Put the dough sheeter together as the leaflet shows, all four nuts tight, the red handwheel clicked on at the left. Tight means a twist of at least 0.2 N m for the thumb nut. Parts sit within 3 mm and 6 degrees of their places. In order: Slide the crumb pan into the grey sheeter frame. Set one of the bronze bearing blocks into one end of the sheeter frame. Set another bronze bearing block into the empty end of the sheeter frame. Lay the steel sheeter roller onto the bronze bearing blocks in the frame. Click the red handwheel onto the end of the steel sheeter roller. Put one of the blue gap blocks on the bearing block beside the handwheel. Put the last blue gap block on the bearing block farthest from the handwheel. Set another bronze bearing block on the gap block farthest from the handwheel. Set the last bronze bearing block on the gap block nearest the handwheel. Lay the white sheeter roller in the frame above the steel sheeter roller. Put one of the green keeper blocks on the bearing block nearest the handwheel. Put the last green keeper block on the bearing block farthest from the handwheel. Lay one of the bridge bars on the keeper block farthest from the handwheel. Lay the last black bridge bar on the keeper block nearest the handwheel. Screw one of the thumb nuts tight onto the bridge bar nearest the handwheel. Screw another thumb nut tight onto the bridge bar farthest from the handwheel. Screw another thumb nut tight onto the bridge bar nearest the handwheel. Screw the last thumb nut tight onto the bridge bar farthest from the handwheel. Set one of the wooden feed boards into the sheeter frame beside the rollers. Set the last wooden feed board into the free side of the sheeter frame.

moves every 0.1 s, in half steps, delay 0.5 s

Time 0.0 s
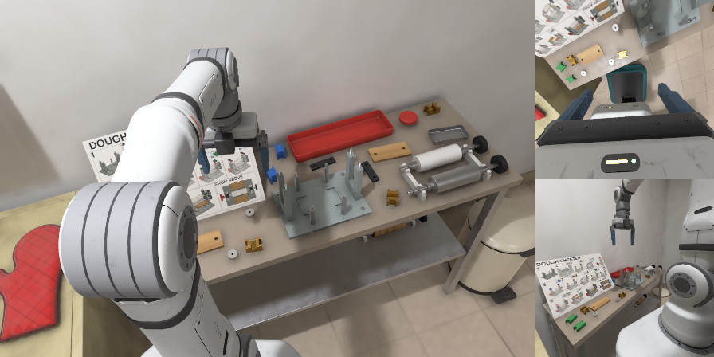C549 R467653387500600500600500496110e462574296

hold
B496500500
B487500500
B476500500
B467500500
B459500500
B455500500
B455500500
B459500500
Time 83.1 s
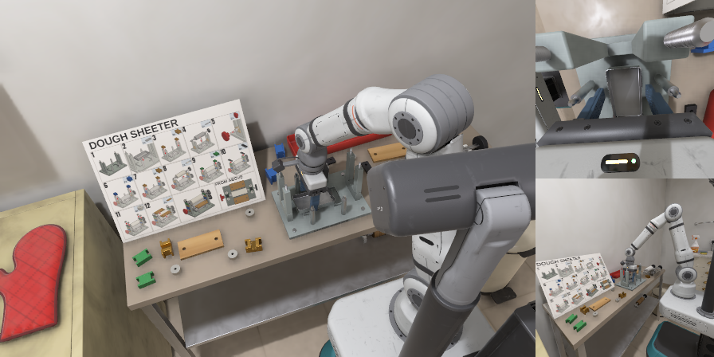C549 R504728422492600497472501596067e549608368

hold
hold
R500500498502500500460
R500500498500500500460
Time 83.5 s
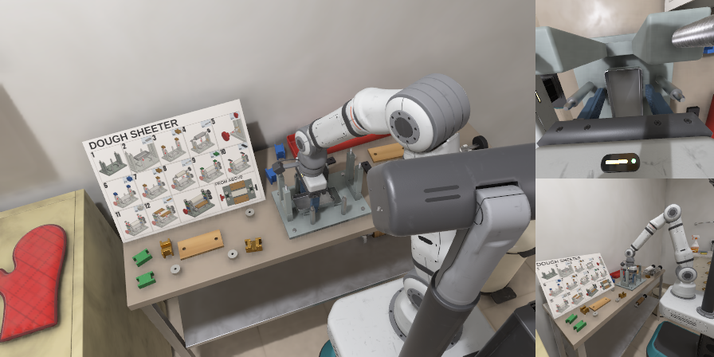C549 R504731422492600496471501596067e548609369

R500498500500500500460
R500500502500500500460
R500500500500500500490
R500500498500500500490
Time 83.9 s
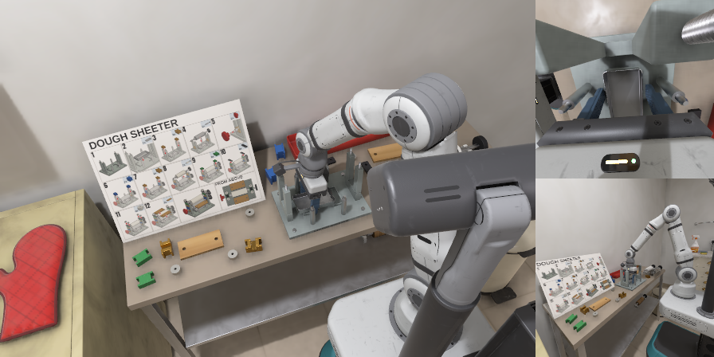C549 R504732423492600496471501596067e548609370

R500500500500500500490
hold
R500500500
hold
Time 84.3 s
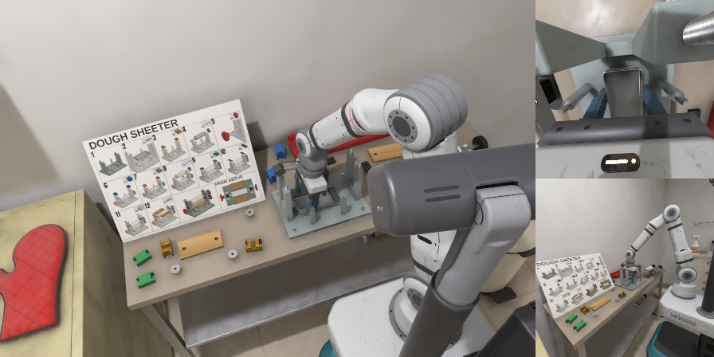C549 R504732423491600497471500596056e548609370

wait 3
R508490501502500498500
R516484503504500496500
R522488504506500495500
R522496506507500493500
R514500505
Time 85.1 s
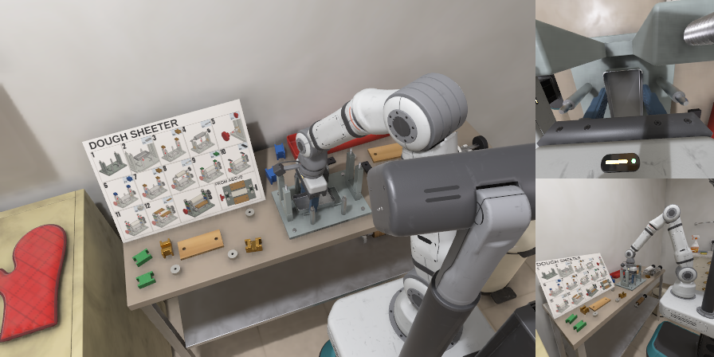C549 R504732422491600497471501596055e548609370

hold
hold
hold
R500502498
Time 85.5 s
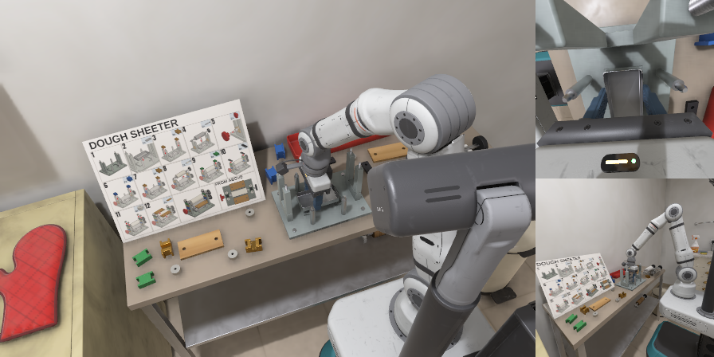C549 R507730423495600500471498596055e550608368

R500506498
R500508500
R500508500
R500508500
R500508500
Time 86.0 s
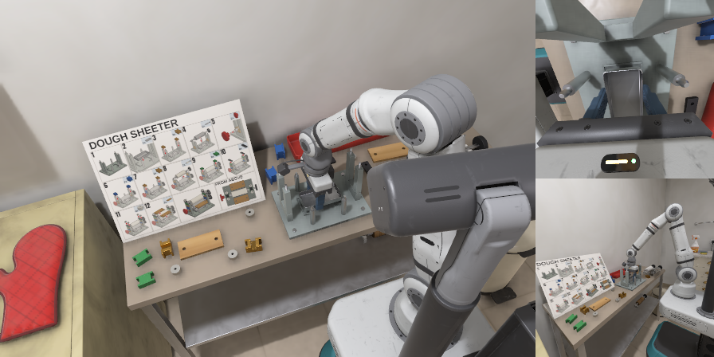C549 R508730424496600501471498596055e550608367

R500508500
R500508500
R500508500
R500500500500500500500
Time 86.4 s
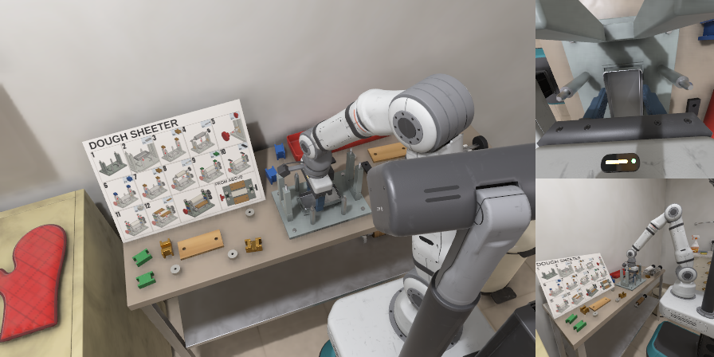C549 R508732423496600501471498596055e549608368

hold
hold
hold
hold
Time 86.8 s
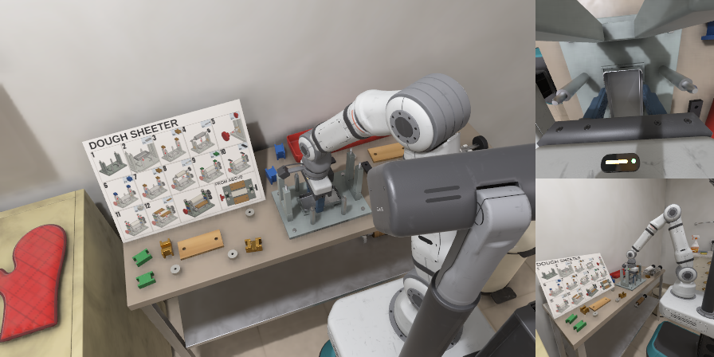C549 R508733423497600501471498596055e548609369

hold
R500500500500500500511
hold
hold
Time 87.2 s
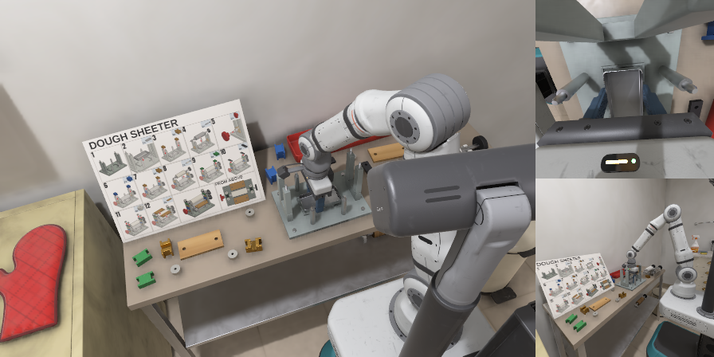C549 R508733423497600501471498596055e548609369

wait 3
R500494500
R500470500
R500444500502502502500
R506426499500510500500
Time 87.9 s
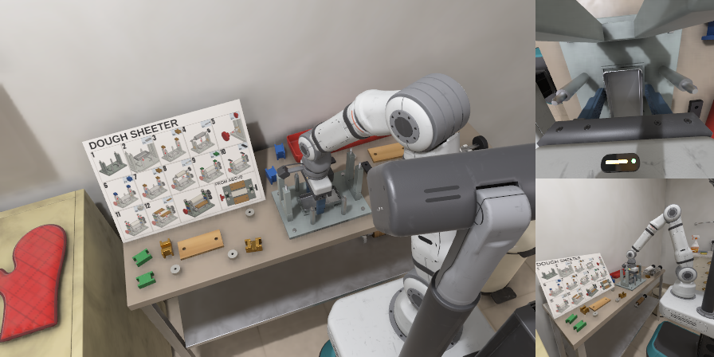C549 R508733423497600501471498596066e548609369

R510424499500520500500
R512434499500528500500
R516446499498536500472
R518454500498538498500
R522456500500538498500
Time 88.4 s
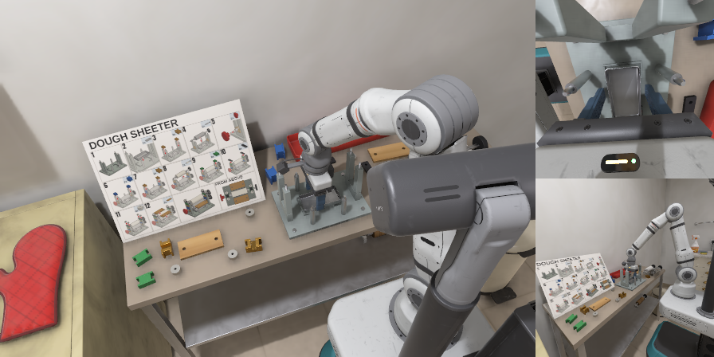C549 R508727424496600502471497596066e551607365

R528458500500538500500
R532460501498538500500
R534462501498538498500
R536466501500538498500
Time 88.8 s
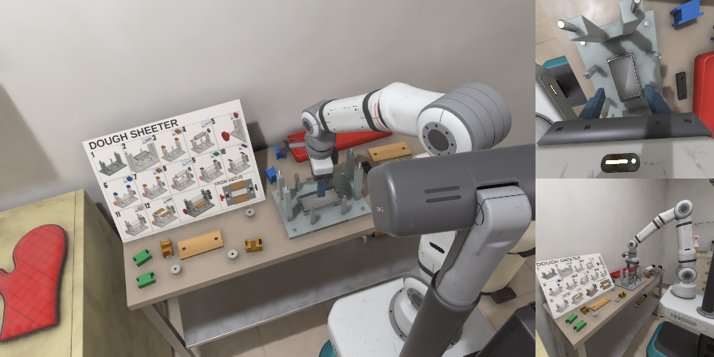C549 R511712423496600502491498600066e558605357

R540470499500538500500
R544474500498538500500
R546480500498538500500
R548484500500538498500
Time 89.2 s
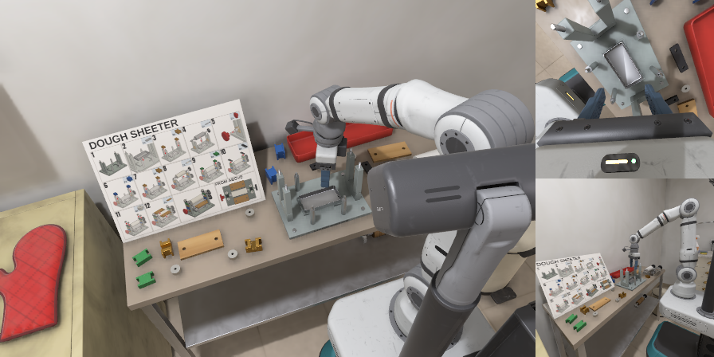C549 R517703423497600502520499598066e562604351

R550488500500538498500
R550492500500538500500
R550498500498538500500
R550504500498538500500
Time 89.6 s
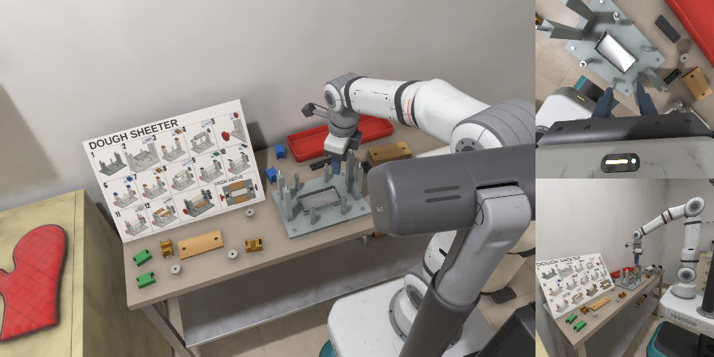C549 R527696424498600502551499586038e566604344

R548510502500538498500
R548514502500536498500
R546520500500536500500
R544526500498538500500
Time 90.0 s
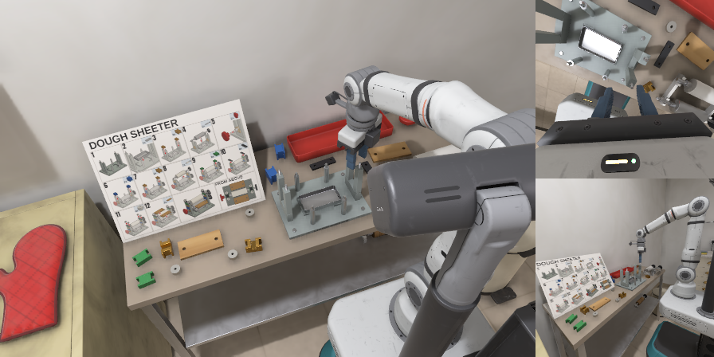C549 R536694424499600502571499571038e568604340

R540530499498538500500
R536534501500538500500
R530538501500538500500
R526542500500538498500
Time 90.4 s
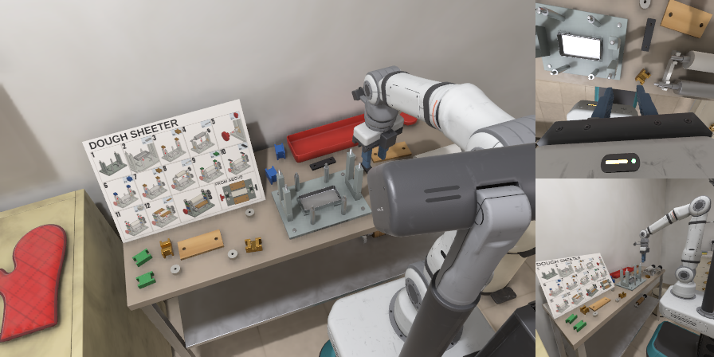C549 R547696424500600502588499548038e568604338

R522544502500538498500
R518546500500536500500
R514550499500534500500
R510552499500528500500
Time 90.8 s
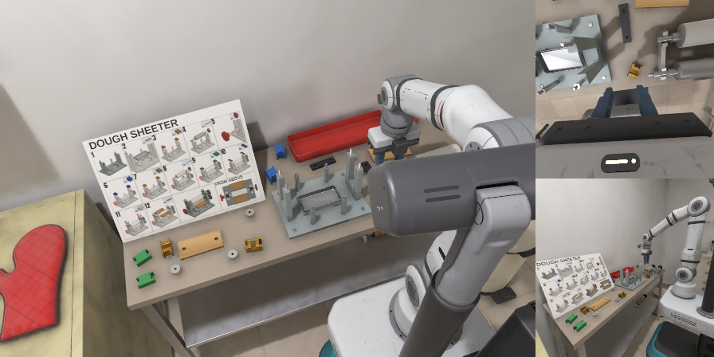C549 R556702424500600501598500520038e567604340

R506544500500516500500
R502532500
R500516500
R500506500
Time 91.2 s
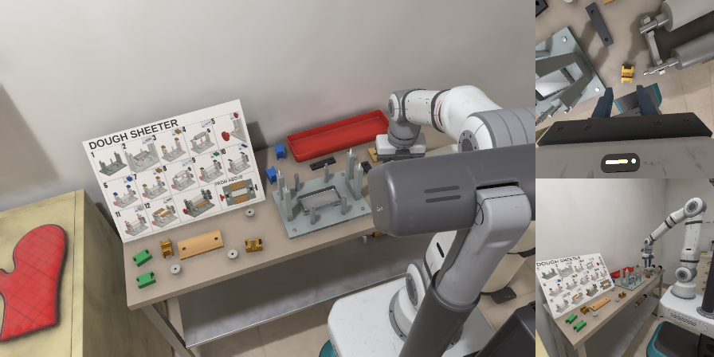C549 R561713424500600500599500488038e566604347

hold
hold
R500514500
R500532502500498500500
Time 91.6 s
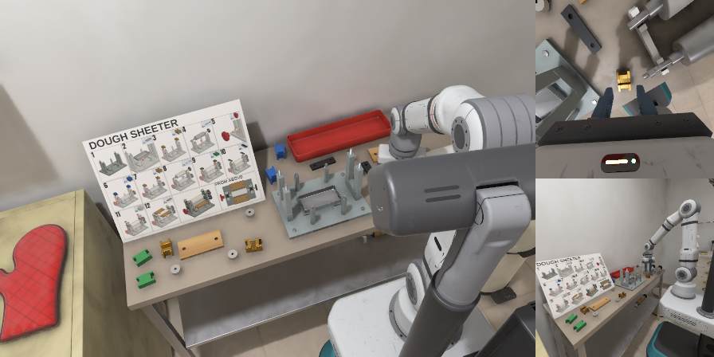C549 R562721424500600500598500478038e566604351

R498540504
R498540502500498500500
R500534500
R500524500
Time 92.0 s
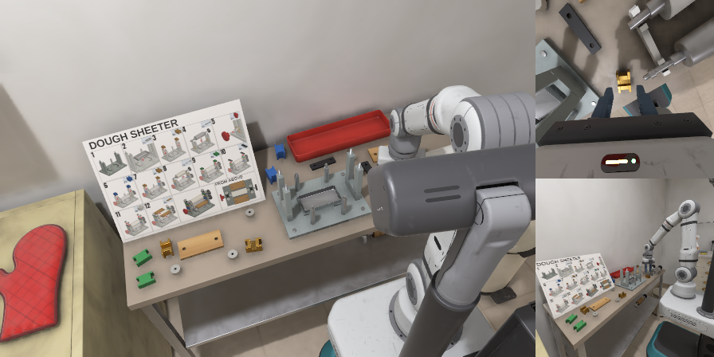C549 R562722424500600500598500478038e566604352

R500512500
hold
hold
R500500500500500500462
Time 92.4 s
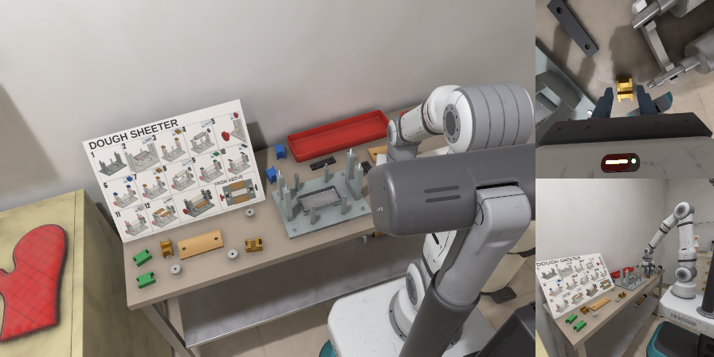C549 R562731424500600500598500480038e566605359

hold
hold
hold
hold
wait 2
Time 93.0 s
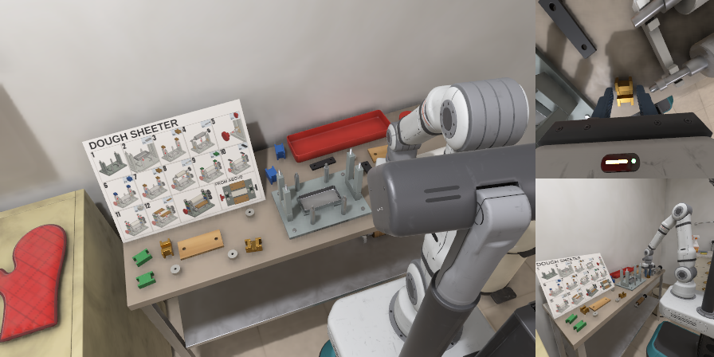C549 R562734424500600500598500480038e565605362

hold
hold
hold
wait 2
R500478500
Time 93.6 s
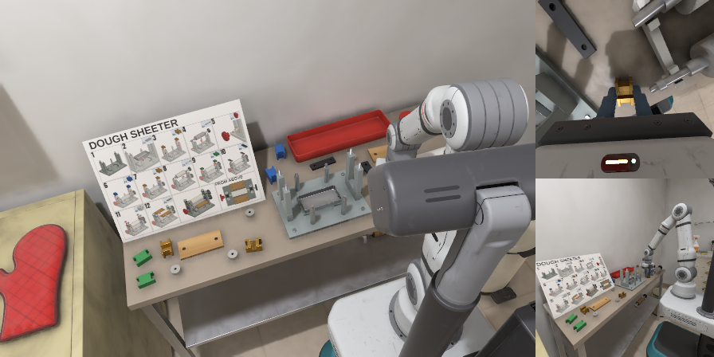C549 R562734424500600500598500480027e565606362

R498454500500498500500
R492428501500488500500
R484412505500478502500
R473406508500474502500
R465408509500474500500
R457414512498472500500
R449418514498472500500
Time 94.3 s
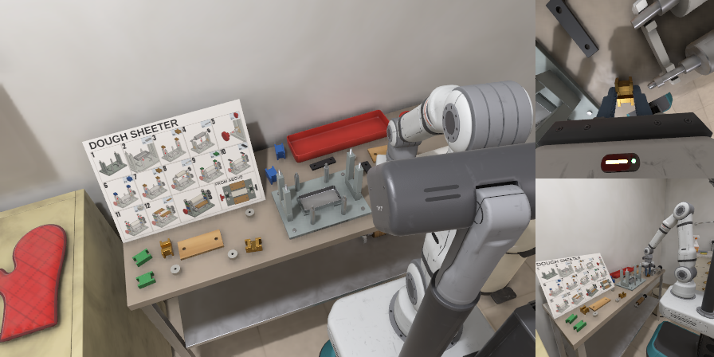C549 R562729424500600500598500480027e566605358

R440424517500472500500
R434436521500472502500
R434470521500476502500
R442504519500480500500
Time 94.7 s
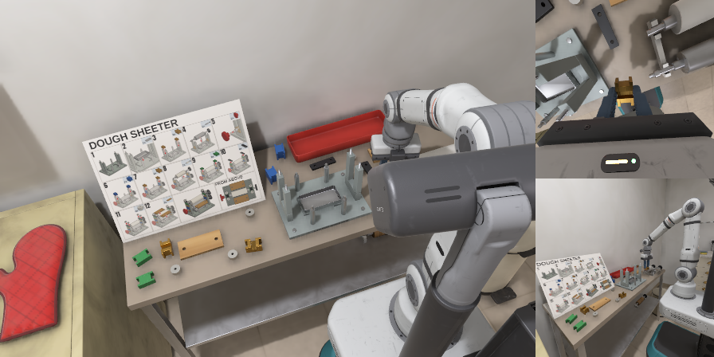C549 R556709426500600500600500498027e566604346

R465524511500488500500
R488528503
R500518500
hold
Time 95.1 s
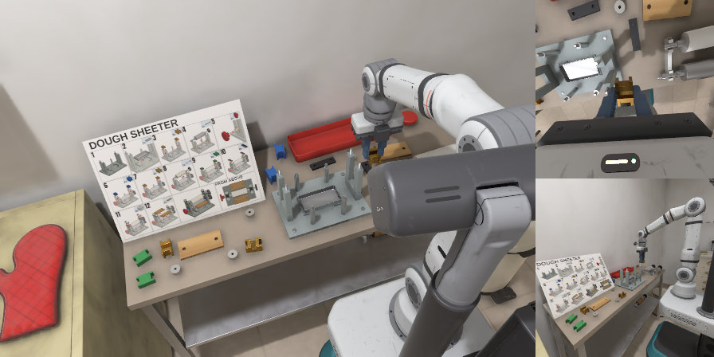C549 R544693429500600500598500520027e566604345

R500500500
hold
hold
R500502502
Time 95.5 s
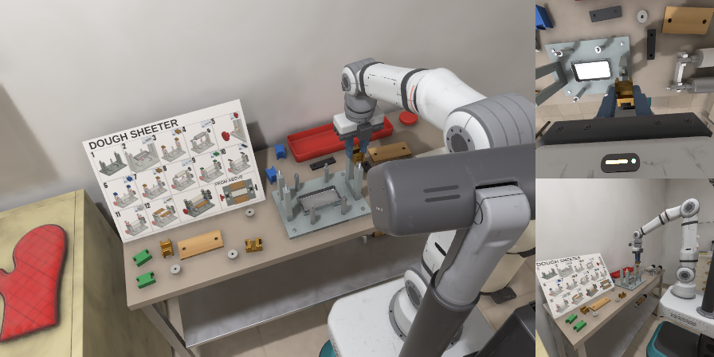C549 R535696432500600499596500529027e564604350

R498506504
R498508504
R500508500
R500508500
R500508500
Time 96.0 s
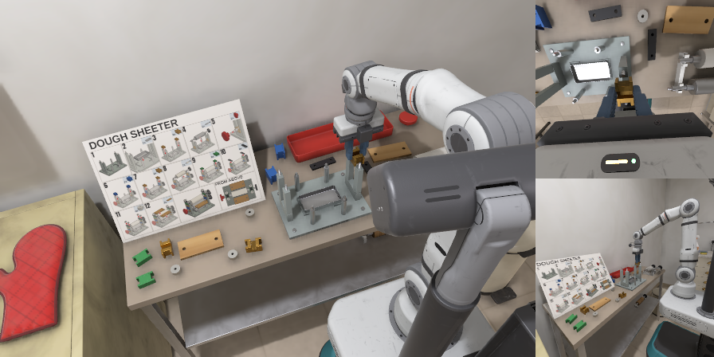C549 R535697432500600500596500529027e564604350

R500506500
hold
hold
hold
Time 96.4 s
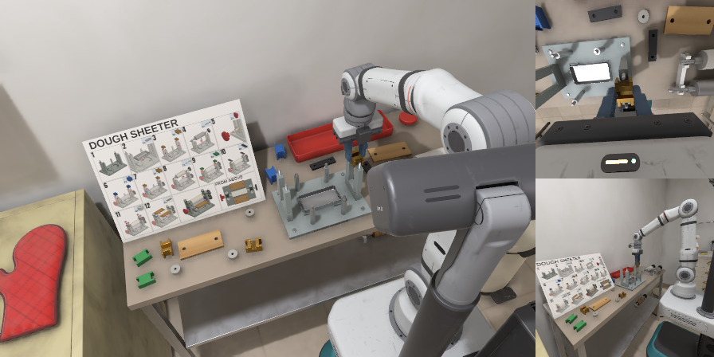C549 R535699432500600500596500529027e564604352

R500516500
R500534500
R500544500
R500546500
R500548500
R500546500
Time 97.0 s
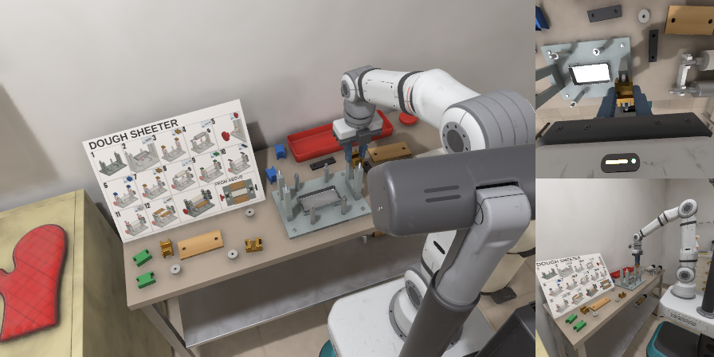C549 R535700432500600500596500529027e563604352

R500536500500498502500
R500524500
R500510500500500500500
hold
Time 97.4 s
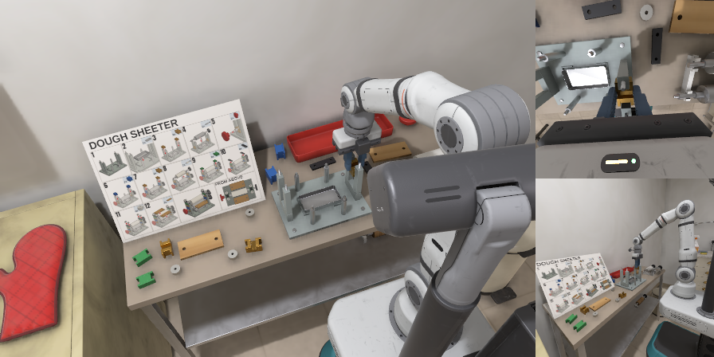C549 R535709432500600500596500529027e562605356

R500498500
hold
R500500500500500500510
R500500500500500500508
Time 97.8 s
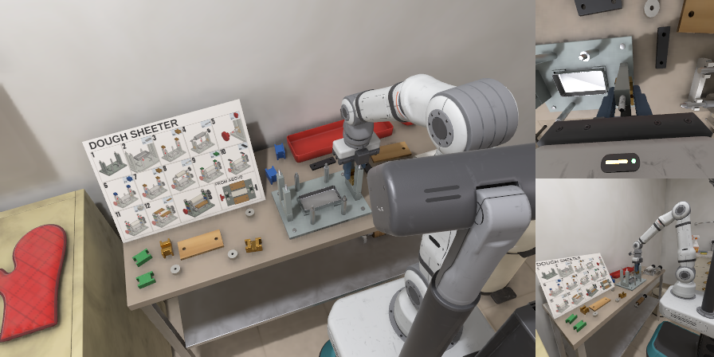C549 R535718432499600499595501530027e561605361

hold
hold
R500494500
R500472500
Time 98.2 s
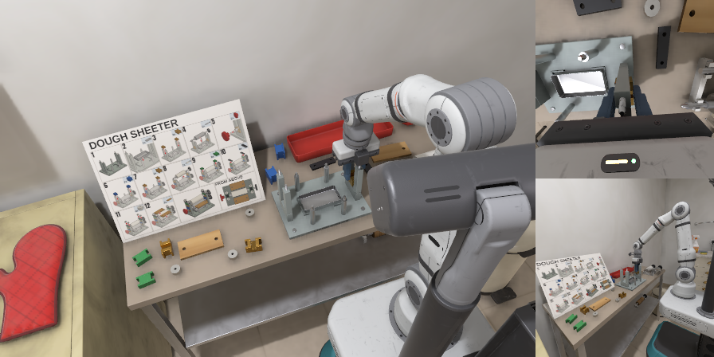C549 R535718432499600499596501529027e560605361

R500446500
R500422498
R498406498500498500500
R489402491498490500500
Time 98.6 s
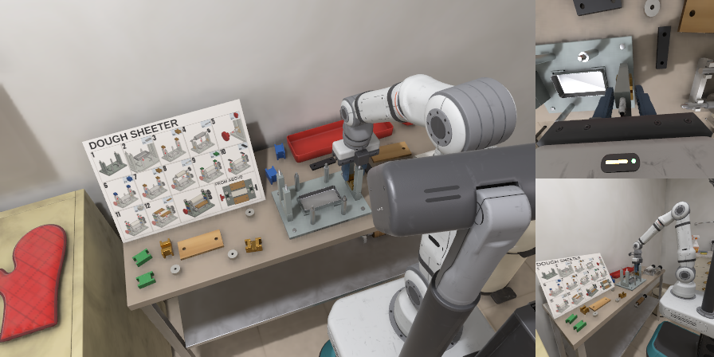C549 R535718432499600499596501529035e561605361

R475406484498480500500
R456424474500470500500
R441442465500464500509
R429464460500462500500
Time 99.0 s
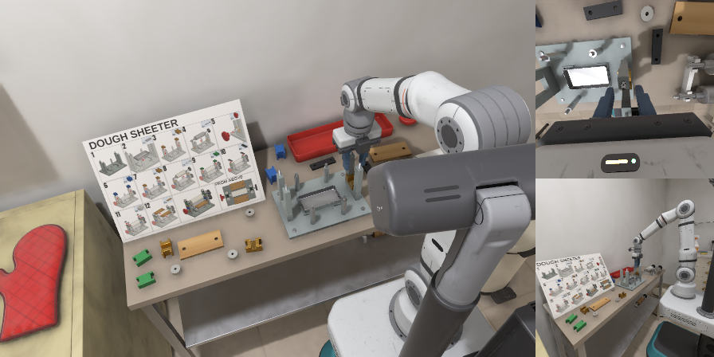C549 R535705432499600500596501530035e562605355

R421482455500462500500
R420496453498462500500
R418508453498462500500
R419520455500462502500
